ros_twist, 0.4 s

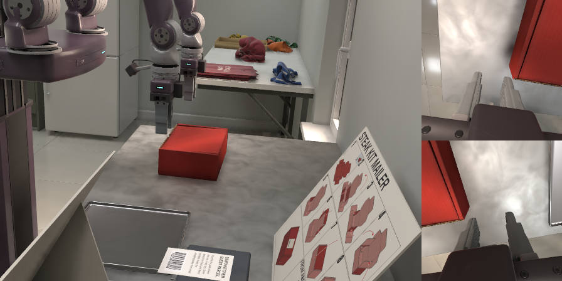R 395 -213 162, 1 1 -100, -4 -100 -1, 40. L 406 151 156, 1 1 -100, -4 -100 -1, 30. Base. Camera 611 -1359 526, -8 94 -32, 99 11 6

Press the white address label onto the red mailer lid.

right_twist: {linear: {x: 0.106, y: -0.133, z: -0.051}, angular: {x: -0.04, y: -0.51, z: -0.78}}
right_gripper: {position: 0.040}
left_twist: {linear: {x: 0.000, y: 0.001, z: 0.001}, angular: {x: 0.00, y: 0.00, z: 0.00}}
left_gripper: {position: 0.030}
cmd_vel: {linear: {x: 0.000, y: 0.000}, angular: {z: 0.000}}
